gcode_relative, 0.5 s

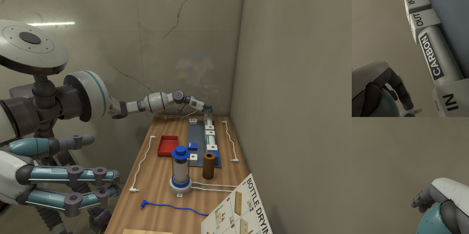R 686 -140 511, 32 93 -21, 95 -32 1, 119, tips 21 -14 152, 30 130 154, 6 130 155. L 341 964 123, 49 81 -33, -87 48 -12, 0, tips 24 -43 134, 29 -70 137, 8 -56 78. Base. Camera 966 -279 724, -55 71 -44, 80 60 -1

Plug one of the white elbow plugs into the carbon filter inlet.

T2 G91 G1 X-0.1 Y0.0 Z-1.5 A0.8 B-0.1 C-0.6 S0.0
T2 M100 (thumb) -1.1 4.4 2.4
T2 M100 (index) -0.6 -3.5 2.4
T2 M100 (middle) 0.0 0.3 1.3
